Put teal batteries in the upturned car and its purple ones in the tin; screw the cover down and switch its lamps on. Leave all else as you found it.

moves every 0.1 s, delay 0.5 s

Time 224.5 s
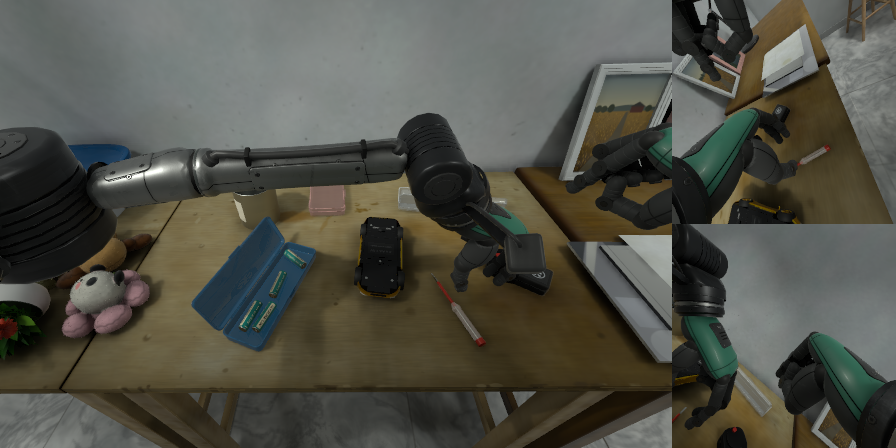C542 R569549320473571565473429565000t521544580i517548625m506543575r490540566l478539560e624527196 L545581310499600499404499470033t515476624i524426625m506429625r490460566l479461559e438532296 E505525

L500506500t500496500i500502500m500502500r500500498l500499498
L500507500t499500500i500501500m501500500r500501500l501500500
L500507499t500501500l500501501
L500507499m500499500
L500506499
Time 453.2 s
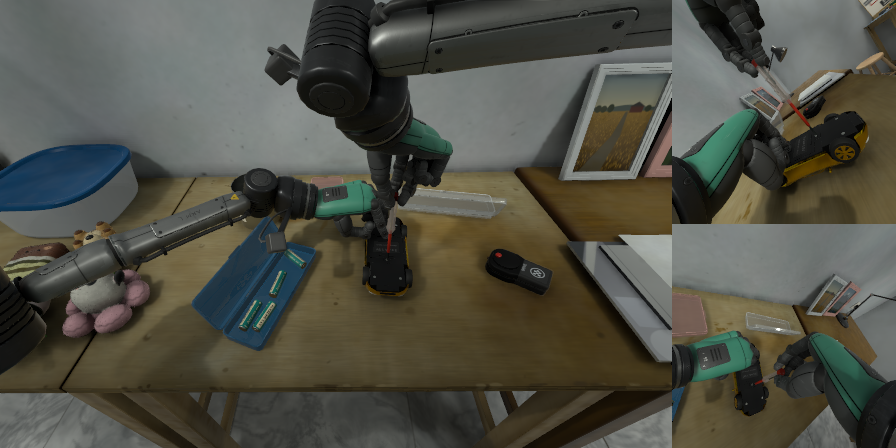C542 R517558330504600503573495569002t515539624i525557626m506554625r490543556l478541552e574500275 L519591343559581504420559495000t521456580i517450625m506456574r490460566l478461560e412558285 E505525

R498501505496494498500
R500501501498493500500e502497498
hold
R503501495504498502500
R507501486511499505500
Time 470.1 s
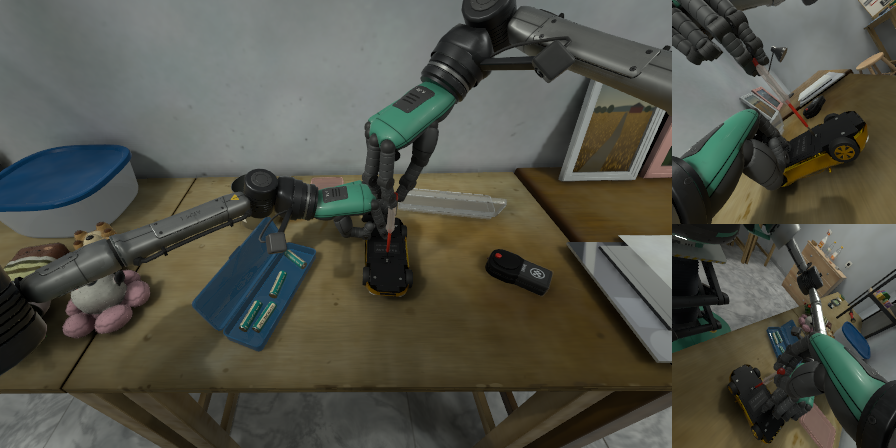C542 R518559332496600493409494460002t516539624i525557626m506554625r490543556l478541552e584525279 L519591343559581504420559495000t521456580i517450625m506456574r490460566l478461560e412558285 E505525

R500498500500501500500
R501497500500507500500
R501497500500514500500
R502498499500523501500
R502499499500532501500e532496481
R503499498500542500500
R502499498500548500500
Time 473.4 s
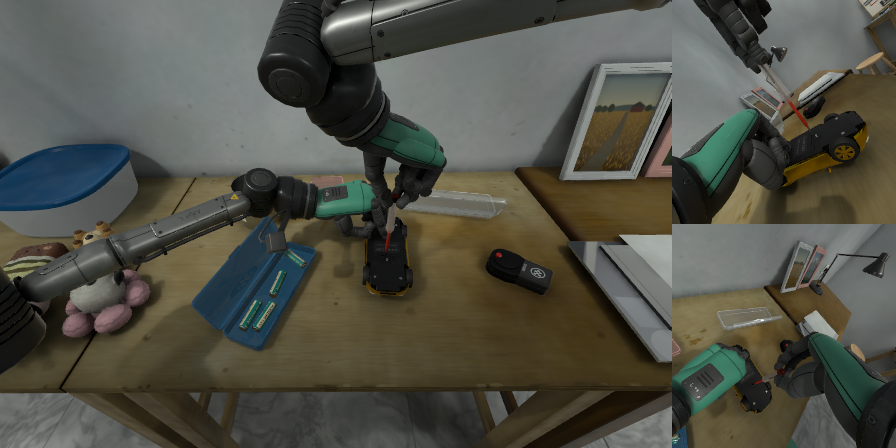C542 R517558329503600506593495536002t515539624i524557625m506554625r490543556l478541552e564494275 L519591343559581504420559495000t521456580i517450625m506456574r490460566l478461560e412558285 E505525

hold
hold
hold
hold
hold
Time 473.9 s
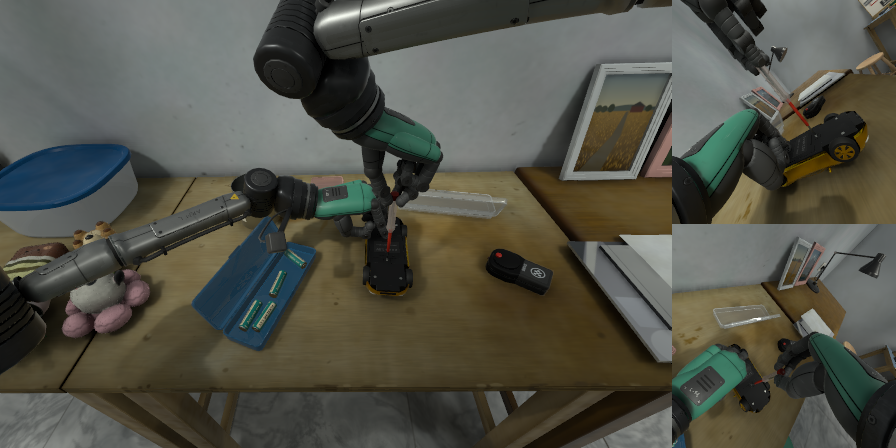C542 R517558330505600501594495533002t515539624i524557625m506554625r490543556l478541552e561496276 L519591343559581504420559495000t521456580i517450625m506456574r490460566l478461560e412557285 E505525

hold
R500501500
hold
R500502500
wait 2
R500502506496501499500
R500502510493500500500
R500502509494496500500
R501502503497493500500
R501501500499494500500
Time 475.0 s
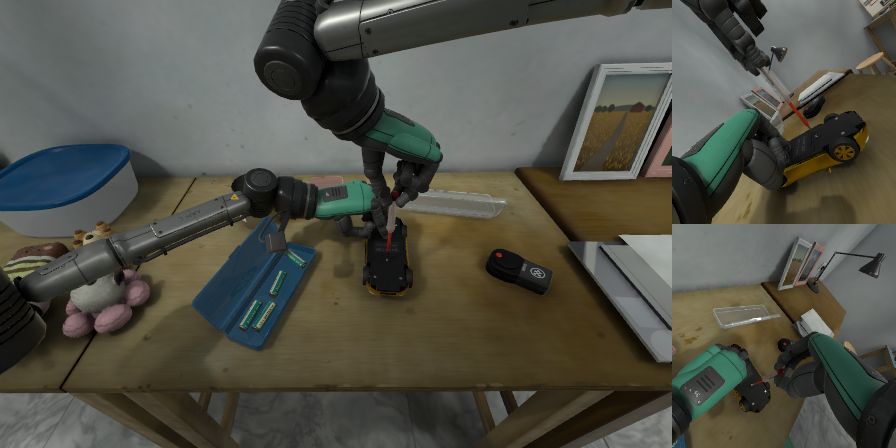C542 R517558330505600502594495533002t515539624i524557625m506554625r490543556l478541552e561496276 L519591343559581504420559495000t521456580i517450625m506456574r490460566l478461560e412558285 E505525

R500501498501497500500
R500502490508499500500
R500502482514501500500e511487491 Li500497500
R501502484511508501500e504491494
R500502493505514501500
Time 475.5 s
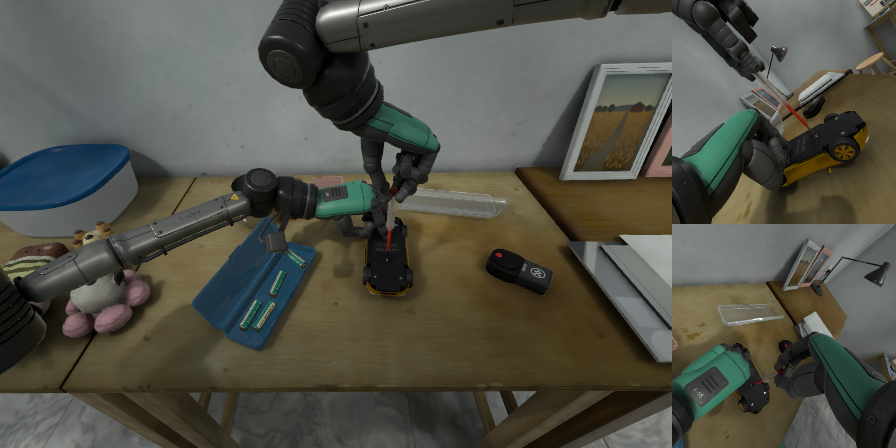C542 R517558332506600495592497539002t515539624i524557625m506554625r490543556l478541552e560497277 L519591343559581504420559495000t521456580i517450625m506456574r490460566l478461560e412558285 E505525

R499502500501512501500
R499501503498505500500
R501500511492501500500
R501501519486499500500
R500501516488492500500
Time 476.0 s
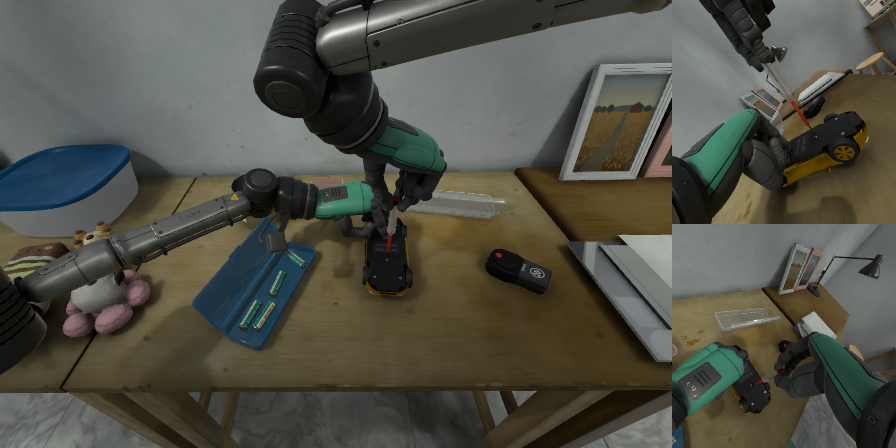C542 R517558328505599509594492533002t515539624i524557625m506554625r490543556l478541552e563494275 L519591343559581504420559496000t521456580i517450625m506456574r490460566l478461560e412557285 E505525

R500501506495486500500 Li499497500
R501501499500488501500
R501501497502494501500 Li499498500
R500501490508499500500
R499501483513501500500e510487491
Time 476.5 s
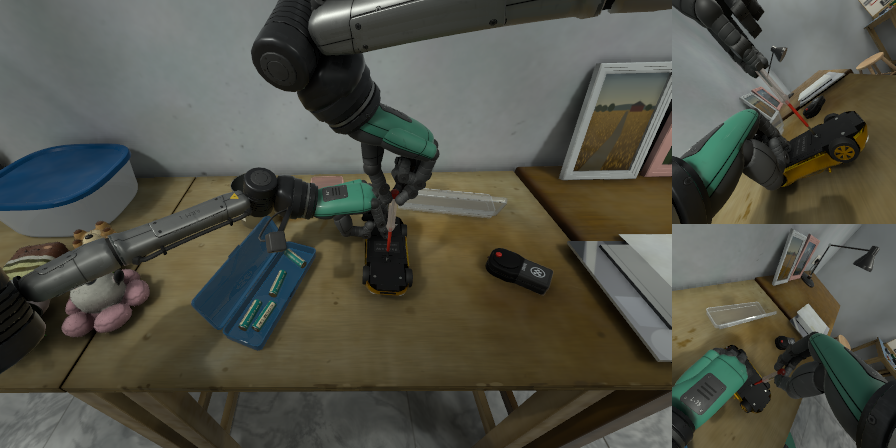C542 R517558332505600496596496527002t515539624i524557625m506554625r490543556l478541552e559497277 L519591343559581504420559495000t521456580i517449625m506456574r490460566l478461560e412557285 E505525

R500501485511508500500e502490494
R500501493505514501500
R500501499501511501500
R500501502498505500500
R500501511492501500500
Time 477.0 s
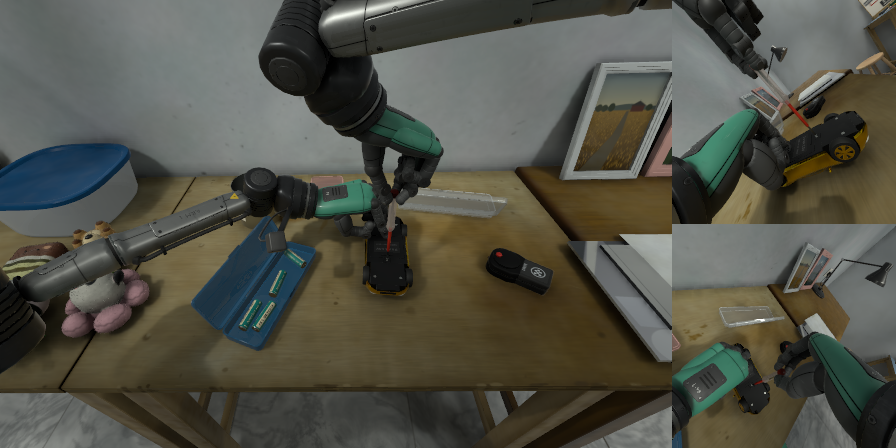C542 R517558330505600502592494539002t515539624i524557625m506554625r490543556l478541552e562496276 L519591343559580504420559495000t521456580i517450625m506456574r490460566l478461560e412557284 E505525

R500501519486499500500
R500501516489492500500
R500501506495486500500
R501501500499488501500
R501501498501494501500
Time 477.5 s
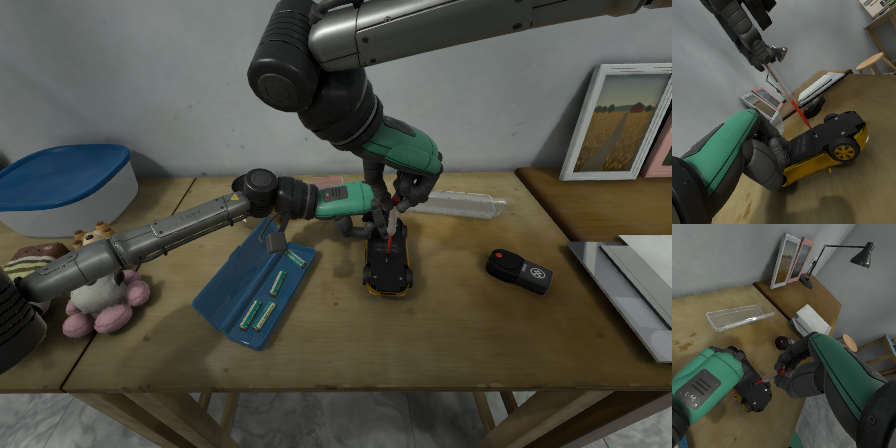C542 R517558328506600507596493526002t515539624i524557625m506554625r490543556l478541552e561495275 L519591343559580504420559495000t521456580i517450625m506456574r490460566l478461560e412558285 E505525

R500501490508498500500
R499501482514501500500e511486490
R500501484512508500500
R501501493505514501500
R500501500500511501500
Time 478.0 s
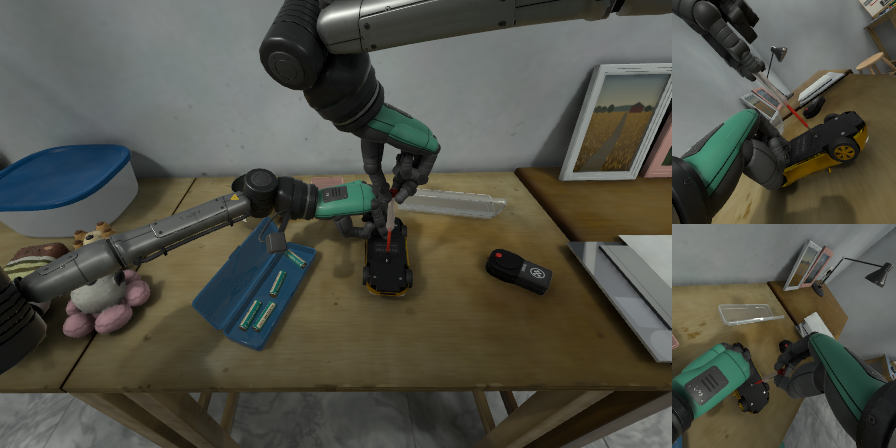C542 R517558332505600495592497539002t515539624i524557625m506554625r490543556l478541552e560497277 L519591343559581504420559496000t521456580i517450625m506456574r490460566l478461560e412558285 E505525

R500501503498505500500
R500501511492501500500
R500501519486499500500
R500501516488495500500 Li499497500
R500501506495492500500
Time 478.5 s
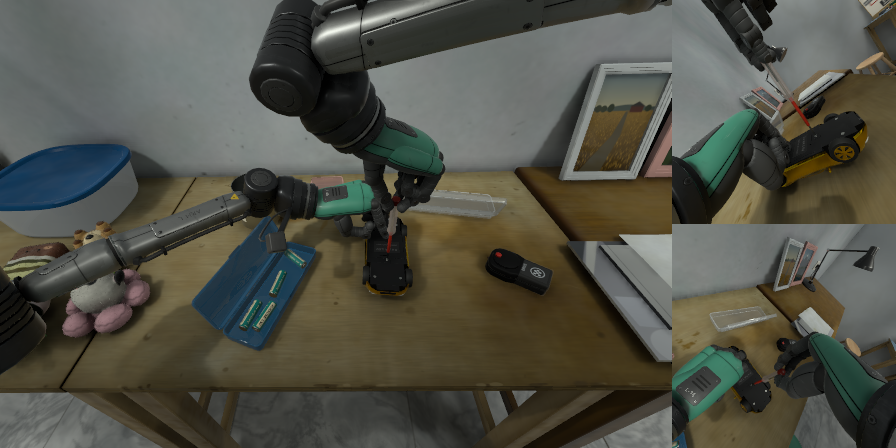C542 R517558327505599509596492527002t515539624i524557625m506554625r490543556l478541552e562494275 L519591343559581504420559495000t521456580i517450625m506456574r490460566l478461560e412558285 E505525

R500501495503494500500
R500501490507497500500
R500501492506499500500
hold
hold
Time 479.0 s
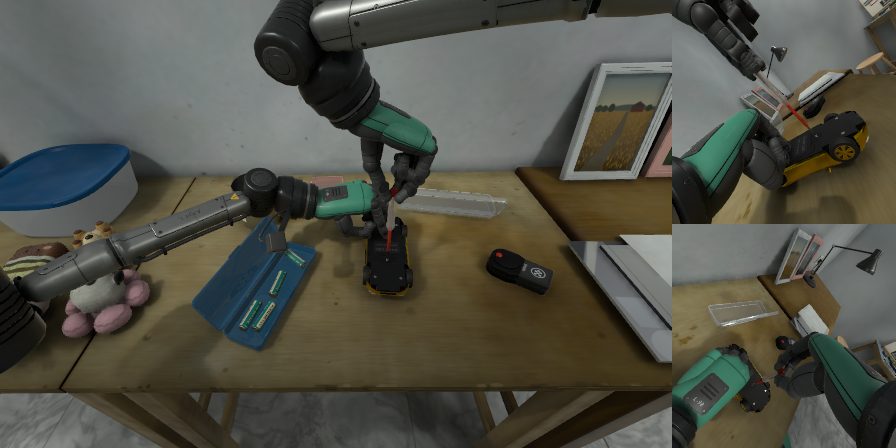C542 R517558332505600494595497530002t515539624i524557625m506554625r490543556l478541552e558498277 L519591343559580504420559495000t521456580i517450625m506456574r490460566l478461560e412557284 E505525

hold
R500501500500494500500
R500501500500488500500e509494495
R501501500500480500500
R502501499500474500500
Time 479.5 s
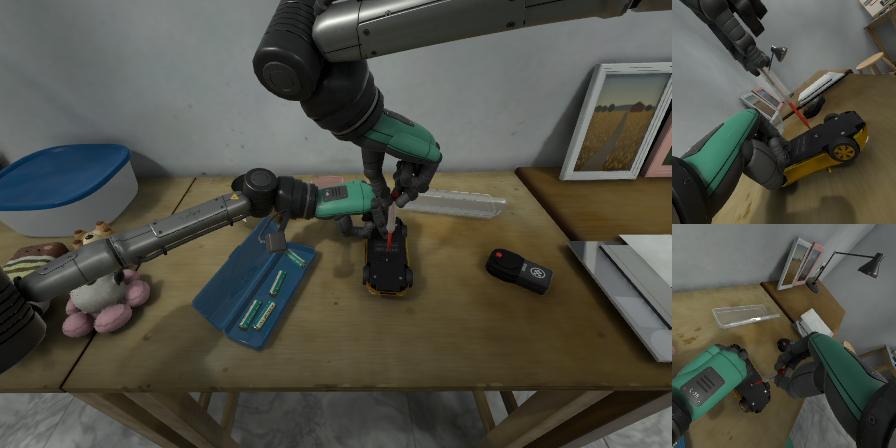C542 R517558330506600502594494533002t515539624i524557625m506554625r490543556l478541552e561496276 L519591343559581504420559495000t521456580i517449625m506456574r490460566l478461560e412558285 E505525

R501501499500467500500
R501501499500461500500e537497487
R501501500500455500500
R502501499500451501500e549506481
R502501499500450501500
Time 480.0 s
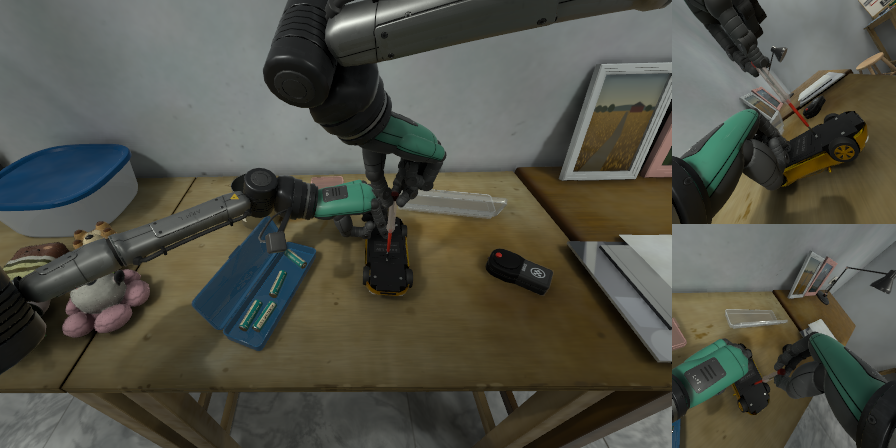C542 R517558330505600503586494550002t515539624i524557625m506554625r490543556l478541552e564494275 L519591343559580504420559495000t521456580i517449625m506456574r490460566l478461560e412558285 E505525

R502501500500450501500e547517480 Li499498500
R502501501500450500500
R502501501501450500500
R502501501501451501500e529525488
R502501501500453501500
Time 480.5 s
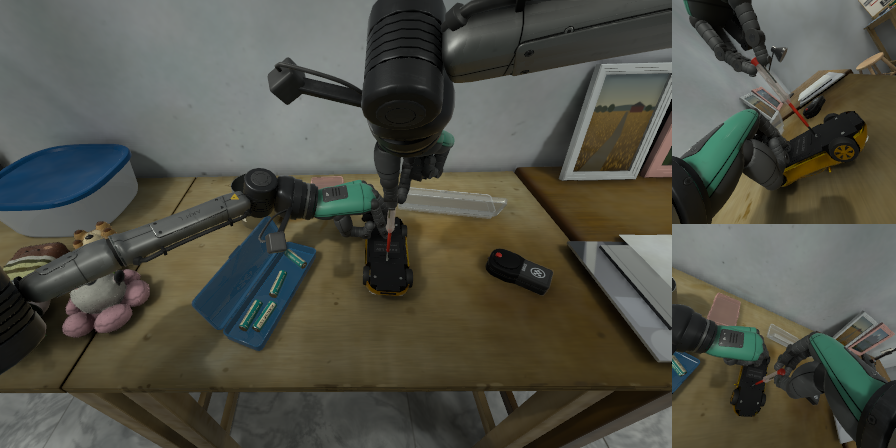C542 R517558330502600505531495595002t515539624i524557625m506554625r490543556l478541552e583494268 L519591343559580504420559495000t521456580i517449625m506456574r490460566l478461560e412557285 E505525

R502500502500455501500
R502501502500455501500e507538509
R501501503500454501500
R501501503500452501500
R500501502500452501500e479520524
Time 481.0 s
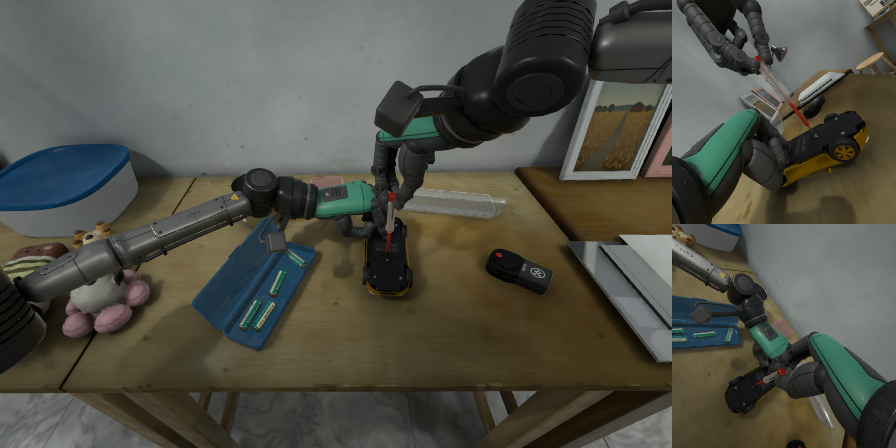C542 R518558330498600505449495586002t515539624i524557625m506554625r490543556l478541552e602505260 L519591343559581504420559496000t521456580i517450625m506456574r490460566l478461560e412558285 E505525

R500501502500454501500
R500500502500459501500
R499501501499465501500e470506521
R499501501500473500500
R499501501500480499500
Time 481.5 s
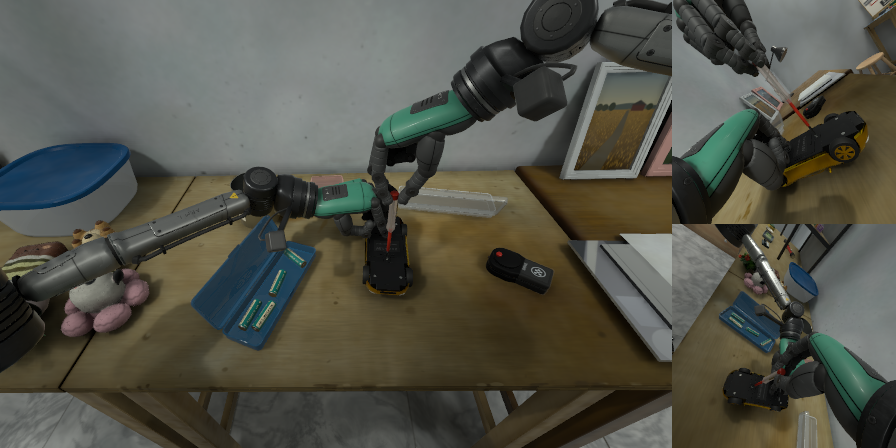C542 R518558330495600502403495524002t516539624i524557625m506554625r490543556l478541552e603519265 L519590343559581504420559495000t521456580i517450625m506456574r490460566l478461560e412557284 E505525

R500501500500488500500
hold
hold
hold
R500500501
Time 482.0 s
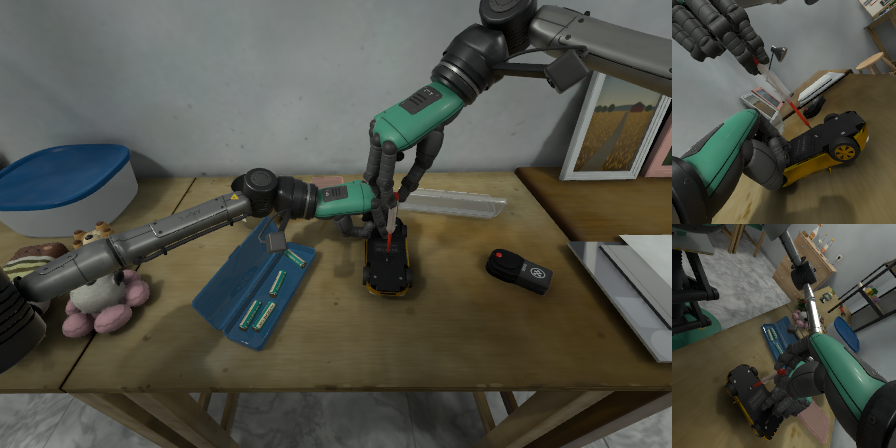C542 R518558331494600498407493464002t516539624i524557625m506554625r490543556l478541552e590524276 L519591343559581504420559495000t521456580i517450625m506456574r490460566l478461560e412557285 E505525

R500499501 Li499497500
R500498500
R500497500500506500500
R500497499500514500500m500498499
R501498499500525500500e524496486
R501499498500533500500
